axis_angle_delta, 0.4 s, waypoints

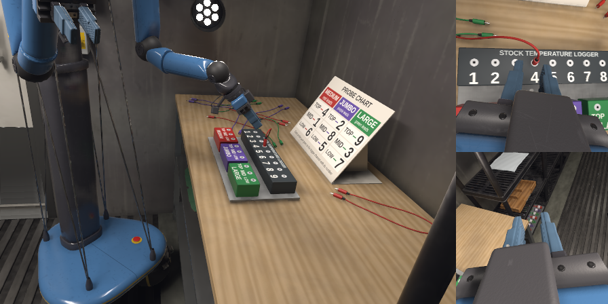R 523 -353 477, 89 -28 -37, -30 -95 0, 27. L 542 297 139, 56 38 -74, 58 -81 2, 27. Base. Camera 1058 -730 581, -46 77 -44, 83 56 10

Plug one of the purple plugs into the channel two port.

right position: 0.1 0.0 0.0
left position: -4.4 4.9 4.2; rotation: -0.57 0.38 0.73 22.8
base: 0.0 0.0 0.0
